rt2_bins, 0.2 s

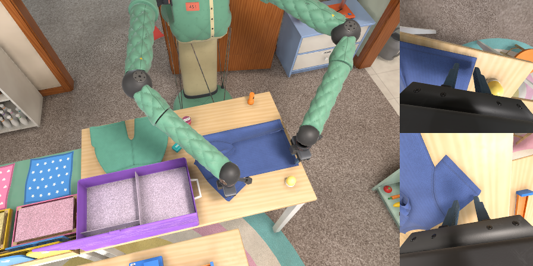R 972 -52 833, -4 0 -100, 100 1 -4, 34. L 880 307 832, -1 0 -100, 100 2 -1, 34. Base. Camera 1386 -186 2048, -52 5 -85, 18 98 -5

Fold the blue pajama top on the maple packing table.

0 133 127 117 128 122 128 176 128 128 118 128 128 128 176 128 128 128
